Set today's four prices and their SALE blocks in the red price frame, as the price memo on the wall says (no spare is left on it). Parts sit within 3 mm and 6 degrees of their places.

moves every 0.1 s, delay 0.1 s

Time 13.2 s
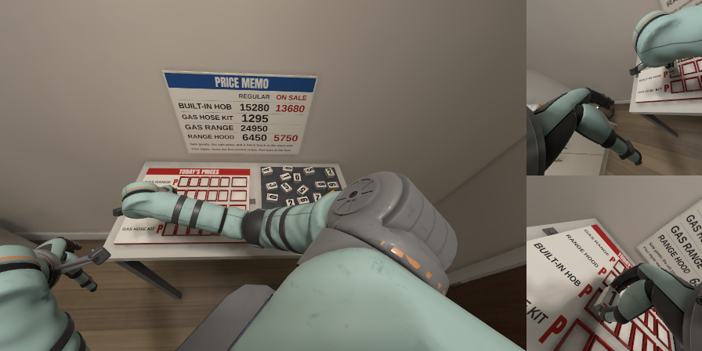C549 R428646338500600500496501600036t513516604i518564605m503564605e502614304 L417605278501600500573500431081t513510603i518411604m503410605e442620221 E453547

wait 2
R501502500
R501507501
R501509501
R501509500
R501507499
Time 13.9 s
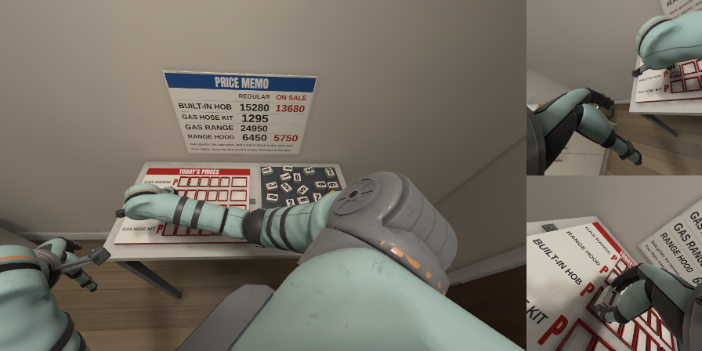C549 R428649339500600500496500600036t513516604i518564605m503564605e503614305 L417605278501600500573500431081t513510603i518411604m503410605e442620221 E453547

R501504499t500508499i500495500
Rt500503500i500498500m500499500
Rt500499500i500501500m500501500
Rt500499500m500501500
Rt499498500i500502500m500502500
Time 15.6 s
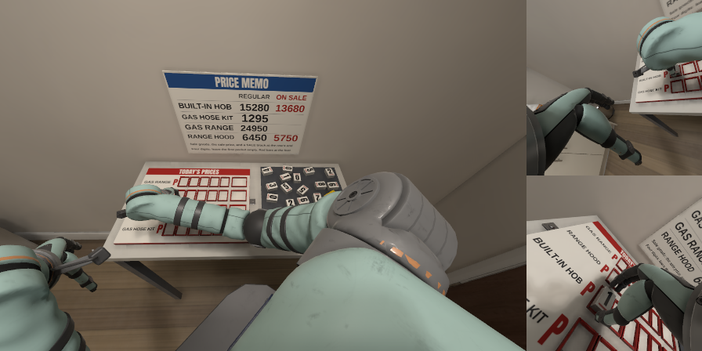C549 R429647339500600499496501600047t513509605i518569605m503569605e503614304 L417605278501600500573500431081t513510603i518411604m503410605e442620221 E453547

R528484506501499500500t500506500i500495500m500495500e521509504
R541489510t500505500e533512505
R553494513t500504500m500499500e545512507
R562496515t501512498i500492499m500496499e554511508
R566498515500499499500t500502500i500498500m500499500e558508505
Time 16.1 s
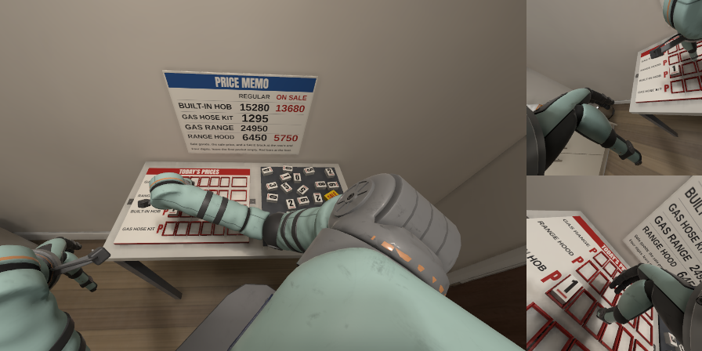C549 R449641344499600500495500600037t513515605i518564605m503565605e524620307 L417605278501600500573500431081t513510603i518411604m503410605e442620221 E453547

R566499515t500498500i500501500e560503503
R566500516499499499500e562497503
R566500516i500502500e564492503
R566499515500499500500t500499500e565485501
R565499515e565478498
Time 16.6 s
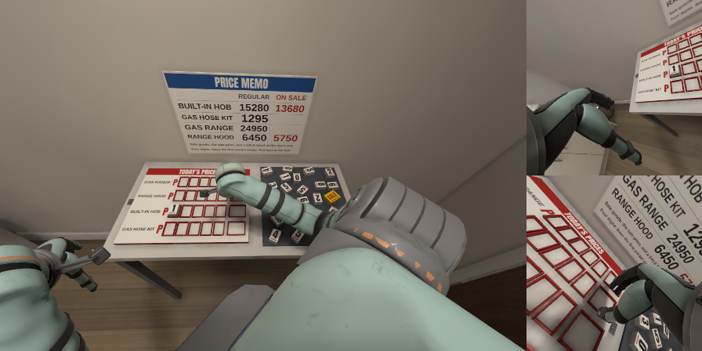C549 R485641353500600500493500600036t513515604i518564605m503564605e559618308 L417604278501600500573500431081t513510603i518411604m503410605e442620221 E453547

R565499515e563472496
R565498515500499499500
R564498515
R565499515
R565499515
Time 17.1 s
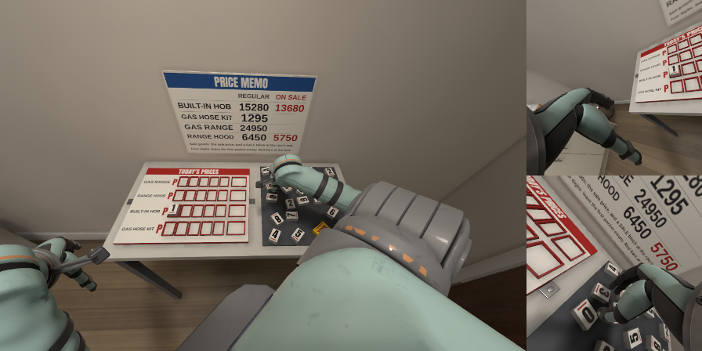C549 R521641362500600499491501600036t513515604i518564605m503564605e591599302 L416604278501600500573500431081t513510603i518411604m503410605e442620221 E453547

R564498515501499500500
R563500515
R559502514
R546504511500500499500
R533507507
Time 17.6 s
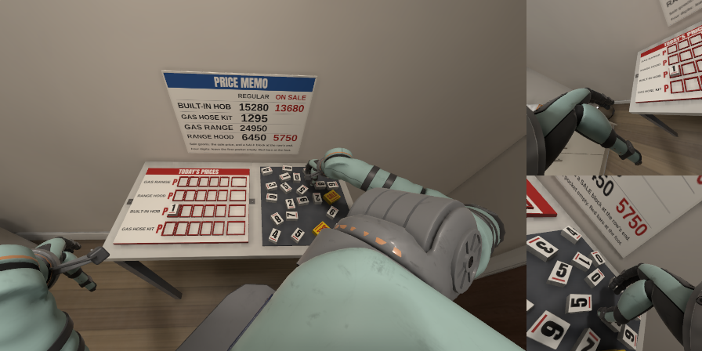C549 R555642371500600500490500599036t513515604i518564605m503564605e606583292 L416604278501600500573500431081t513510603i518411604m503410605e441620221 E453547

R519510504
R509510501501500500500
R503507499
R500503499
hold
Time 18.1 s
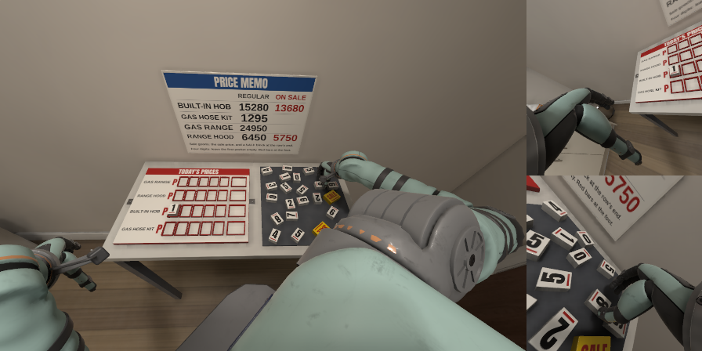C549 R563647372500600500489500599036t513515604i518564605m503564605e606583290 L416604278501600500573500431081t513510603i518411604m503410605e441620221 E453547

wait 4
R499498499
hold
R499498499
hold
hold
R499503498
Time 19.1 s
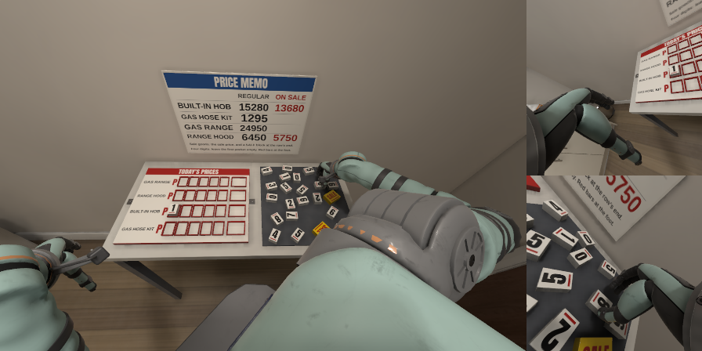C549 R562647373500600500490500599036t513515604i518564605m503564605e606584291 L416604278501600500573500431081t513510603i518411604m503410605e441620221 E453547

R499507498
R499509498
R500509498t500502500i500498500m500498500
R500507499t500505500i500497500m500499500
R499504499t500502500i500498500m500498500
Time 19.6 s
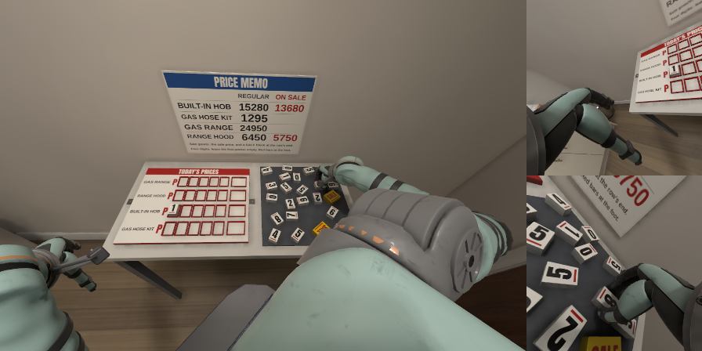C549 R562652372500600500489500599033t513517604i518562605m503563605e604587290 L416604278501600500573500431081t513510603i518411604m503410605e441620221 E453547

Rt500504500i500496500m500495500
Rt500504500i500496500
Ri500496500m500495500
Rt500509498i500494499m500498499
Rt501519494i499489497m500495498
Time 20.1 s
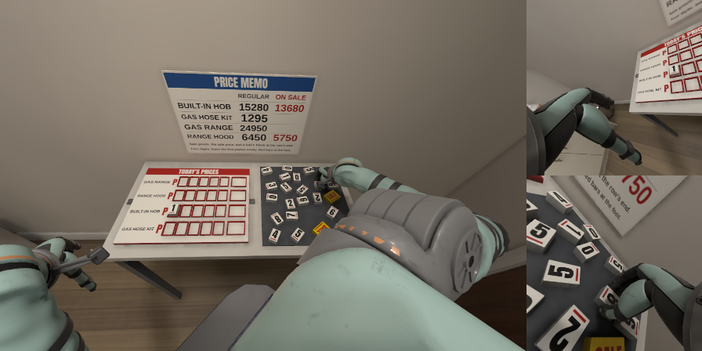C549 R562653372500600500490500599025t513520604i518558605m503558605e604587290 L416604278501600500573500431081t513510603i518411604m503410605e441620221 E453547

R500497499t502523492i499486495m501494497
R500490499t502520494i499487496
R499482499500499500500m501493498
R493478497500497500500t502518495
R486477494500494500500t502517495i500489497m500494499
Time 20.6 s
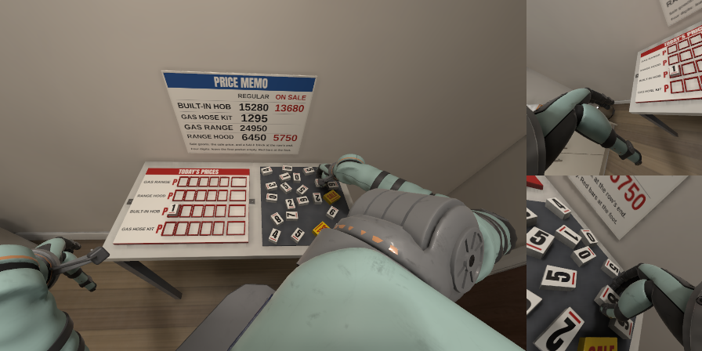C549 R560647372500600500488500599023t513522604i517558605m504558605e606584291 L416604278501600500573500431081t513510603i518411604m503410605e441620221 E453547

R473481490500489500500t502515496i500490498
R460486487500484500500t501513497i500491498m500495499
R448491484500479500500t501512497i500492498
R440495480500475500500t501510498i499493499m500496499
R436497479500473500500t501509498i499494499m500497499
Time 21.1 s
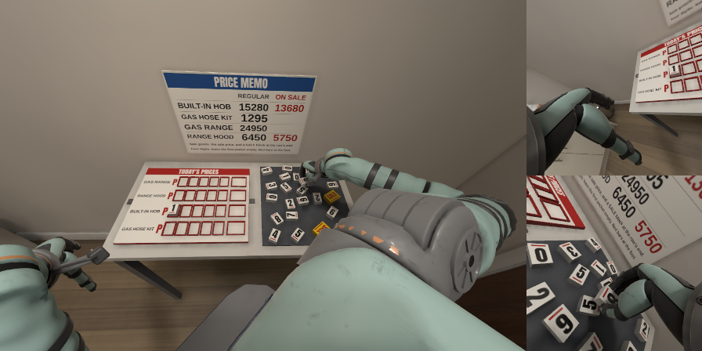C549 R537641364501600500456500590023t513522604i518558605m504558605e604581299 L416604278501600500573500431081t513510603i518411604m503410605e441620221 E453547

R435498479499473501500t501508498i499495499
R435498479499473501500t501507498m500498499
R435498479500473501500t500506499i500496499
R436498478500473501500
R436498478499473501500t500508498i500495498
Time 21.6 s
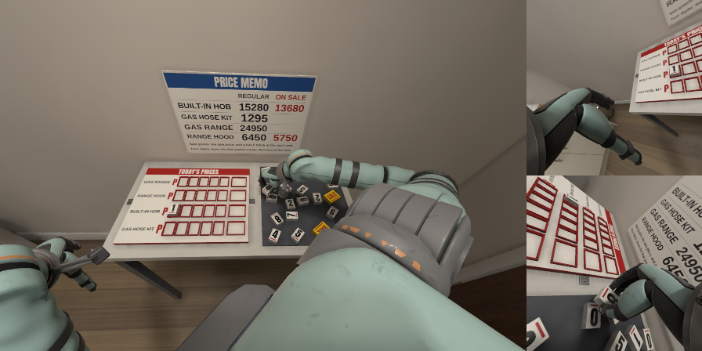C549 R502641353501600501418500557024t513521604i518558605m504558605e590585318 L416604278501600500573500431081t513510603i518411604m503410605e441620221 E453547

R436498479499474500500t501510498i500494499
R435498479500474501500m500497500
R437498479500474501500t501512497i500492498m500496499e447519523
R441499480500475501500m500495499e447517518
R452502484500480501500t501510498i500493498e454513512
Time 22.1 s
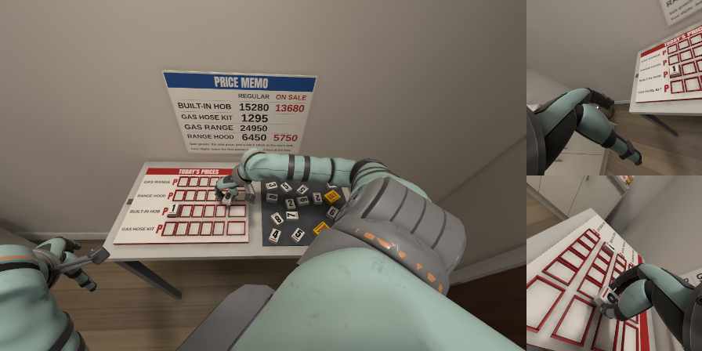C549 R468641342501600500401501512023t513522604i518557605m503558605e564594332 L416604278501600500573500431081t513510603i518411604m503410605e442620221 E453547

R465505488500486501500t501509498m500496499
R480506492500491501500i500494499m500497499
R490506495t501509498i499495499
R496504497500499500500t500508498
R499502499t500507498
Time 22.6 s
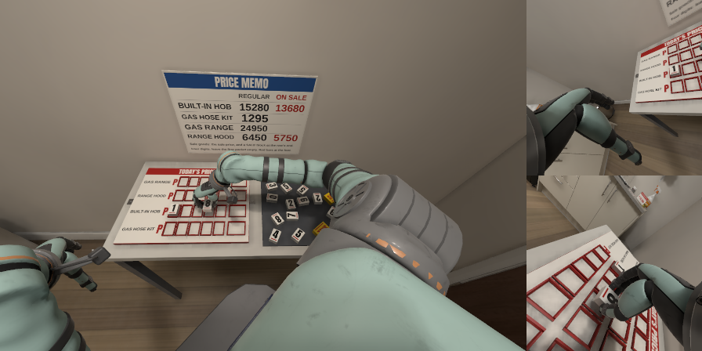C549 R458645339500600500400500497024t513521604i518558605m503558605e553598334 L417604278501600500573500431081t513510603i518411604m503410605e442620221 E453547

Ri500495499
Rm500498499
Rt501509498i500494499m500497499
Rt501511498
Rt501512497i500493498m500496499
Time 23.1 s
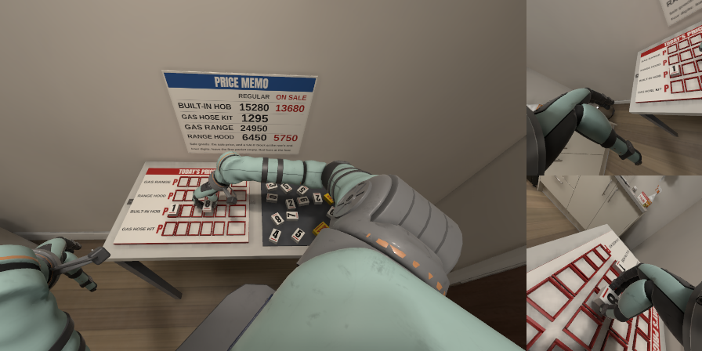C549 R458645339500600500400500497024t513521604i518558605m503558605e553598334 L417604278501600500573500431081t513510603i518411604m503410605e442620221 E453547

hold
Rt501510498
R501498498
Rt501509498
Ri499494499m500497499
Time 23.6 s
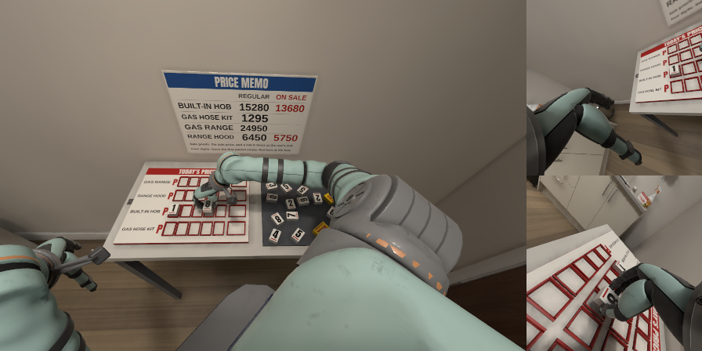C549 R458645339500600500400500497024t513521604i518557605m503558605e553598334 L417604278501600500573500431081t513510603i518411604m503410605e442620221 E453547

hold
hold
R500503499500499500500t500509498
R500508498500498500500t500508498i500495498
R500509498m500498499
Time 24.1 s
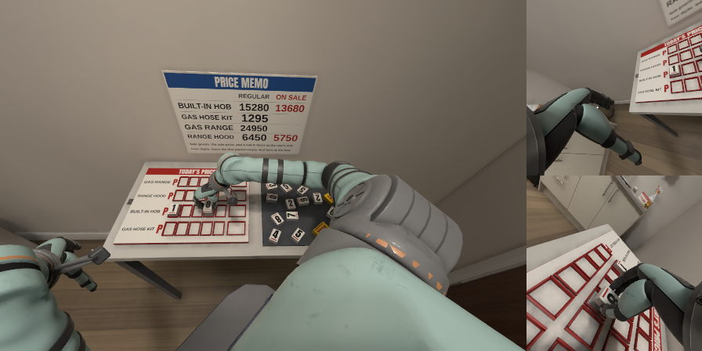C549 R458647339500600500400500496024t513521604i517557605m503558605e553599333 L417604278501600500573500431081t513510603i518411604m503410605e442620221 E453547

R500509498i500495499
R500507498t500509498m500497499
R500504499t500508498m500497499
R500501499t500503500i500498500m500499500
Rt500499500i500500499m500501500
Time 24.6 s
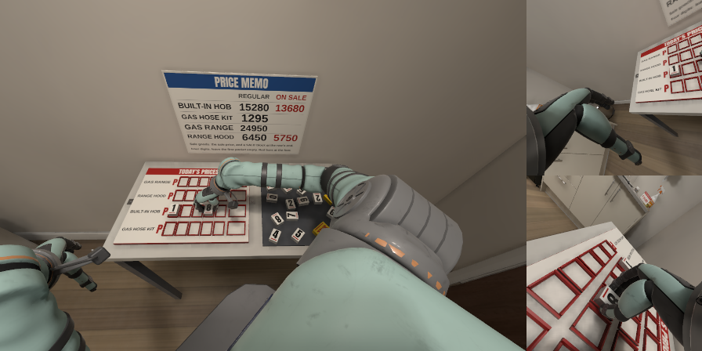C549 R458651339500600500400500495024t513521604i518558605m503558605e553600332 L417604278501600500573500431081t513510603i518411604m503410605e442620221 E453547

Rt500498500i500501499
Rt500498500i500502500m500502500
Rt500497500i500503500m500503500
Rt500496500i500504500m500504500
Rt500496500i500502500
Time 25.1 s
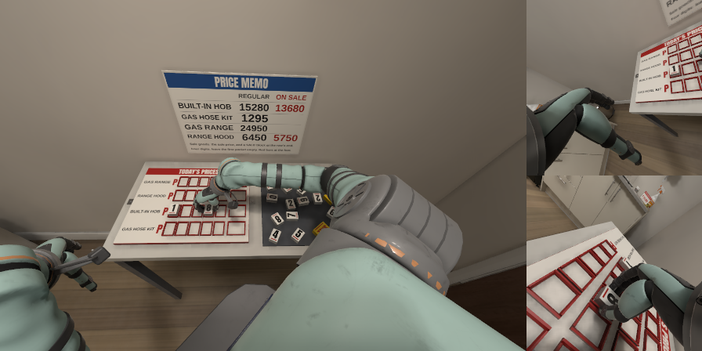C549 R458651339500600500400500495031t513518604i518561605m503561605e553600332 L417604278501600500573500431081t513510603i518411604m503410605e442620221 E453547

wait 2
Rm500501500
hold
R500497499
R500491499
R501484499i500501500
R507480498
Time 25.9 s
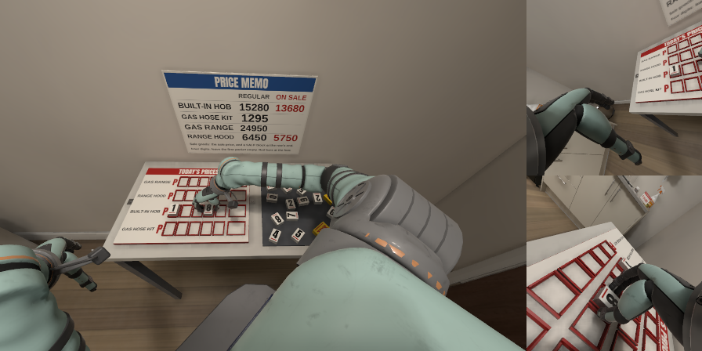C549 R458649339500600500400500495035t513515604i518562605m503563605e553599333 L417604278501600500573500431081t513510603i518411604m503410605e442620221 E453547

R514480498t500497500i500504500m500503500
R526484497t500494500i500507500m501506500
R538489497
R550493497500501500500e546480490
R558496496e552473485
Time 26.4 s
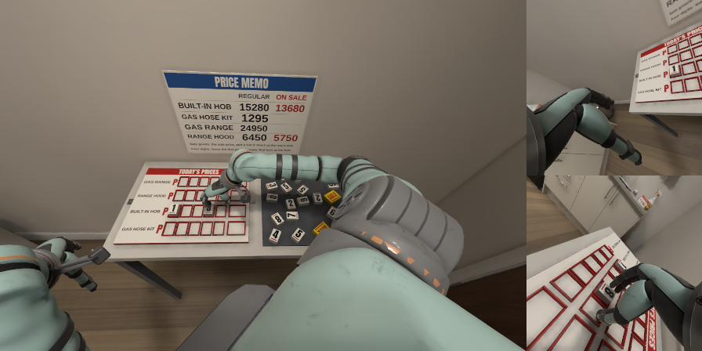C549 R472641338500600500400500496046t513510604i518569605m504569605e570590332 L417604278501600500573500431081t513510603i518411604m503410605e442620221 E453547

R561497496e552465483
R562498496499501500500e549459481
R561500496
R561500497500501499500
R560500497e530453478
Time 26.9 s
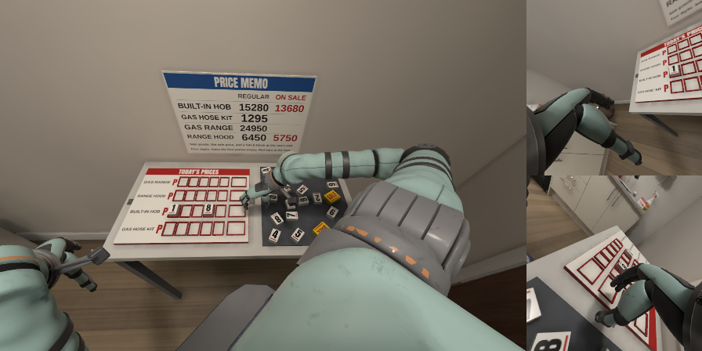C549 R505641337499600500400499497047t513509604i518569605m504569605e595566322 L416604278501600500573500431081t513510603i518411604m503410605e441620221 E453547

R556502497e525466475
R546506497
R533508498500501500500
R521510499
R510510499
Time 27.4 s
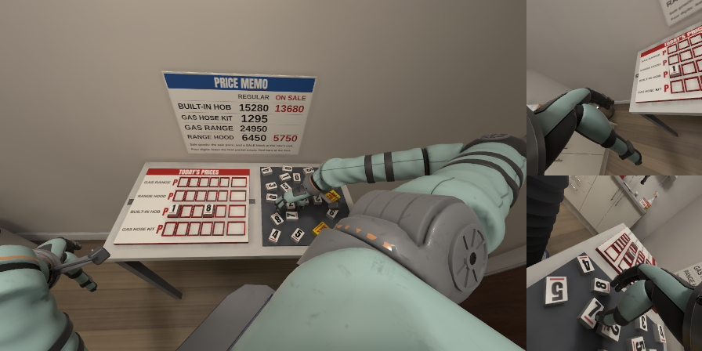C549 R529644336499600499400499498047t513509604i518569605m504569605e605559309 L416605279501600500573500431081t513510603i518411604m503410605e441620221 E453547

R503507500
R501503499
R500500499
R500499499
hold
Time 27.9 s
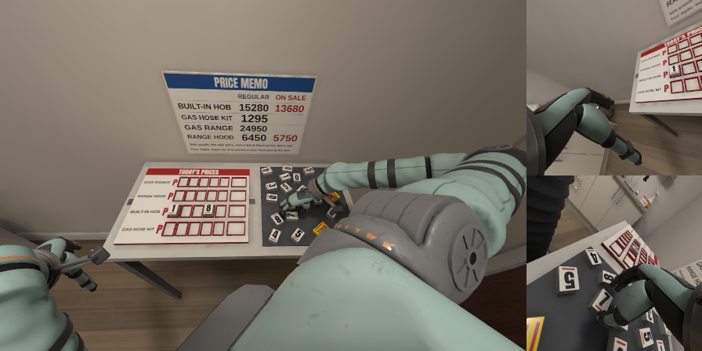C549 R531647336500600500400500499047t513509604i518569605m504569605e605561309 L416605278501600500573500431081t513510603i518411604m503410605e441620220 E453547

hold
R500503499
R499508499
R499509499
R500509499t500502500i500498500m500498500
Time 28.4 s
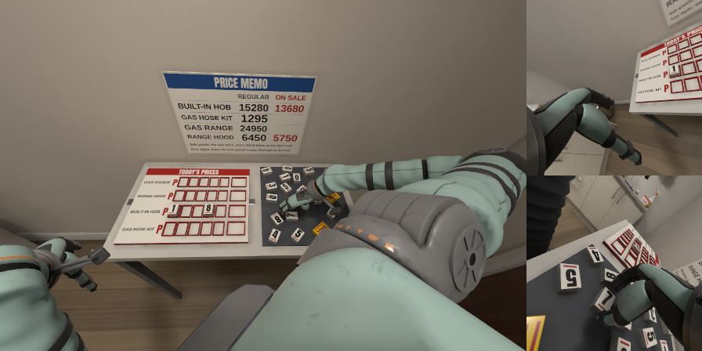C549 R531650336500600500400500498047t513509604i518569605m504569605e605564309 L416605278501600500573500431081t513510603i518411604m503410605e441620220 E453547

R500507499t500506500i500497500m500499500
R500503498t500503500i500498500m500498500
R500500499t500505500i500495500m500495500
R500499499i500495500
Rt500501500i500499500m499500500
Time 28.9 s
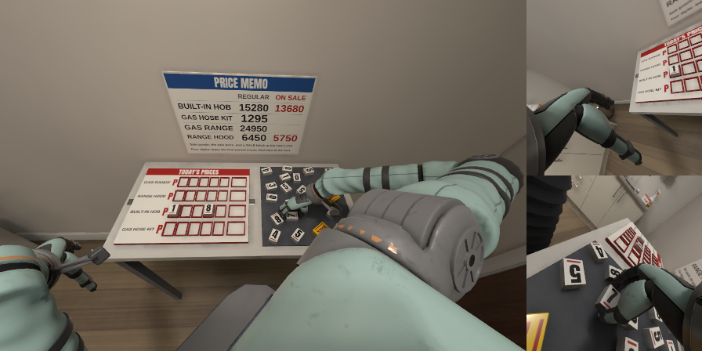C549 R531653336500600500400500499038t513514604i518565605m504565605e604567308 L416605278501600500573500431081t513510603i518411604m503410605e441620221 E453547

Rt501510498i500494499m500498499
Rt502520495i500489498m500495498
R500497499t502525493i499485497m500492498
R500490499t501521495m500493499
R498482499t501519495m500492498
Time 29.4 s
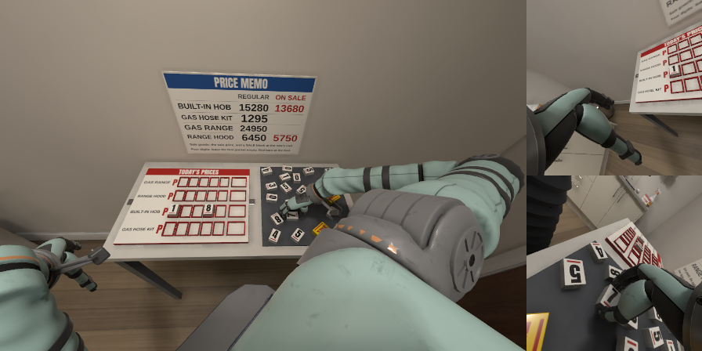C549 R531651336500600500400500499035t513517604i517564605m503565605e605565308 L416605278501600500573500431081t513510603i518411604m503410605e441620220 E453547

R493478500501502499500t501517496i500487498m500493499
R487478502501504499500t501515497i500490498m500495499
R475482505500508500500t501512498i500492499m500496499
R463487507499511500500t501510498i500493499m500497499e486506520
R452492510499516500500t501508499i500494500e486540511
